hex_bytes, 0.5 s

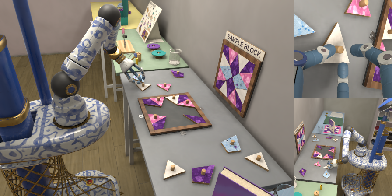R -25 633 1171, 70 70 -17, 13 -36 -93, 27, tips 0 -22 147, 18 11 147, -18 10 147. Base. Camera 685, 1 55 84, 100 -2 0

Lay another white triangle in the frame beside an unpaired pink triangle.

80280393C800800800D00800800800800800800800800800800800800
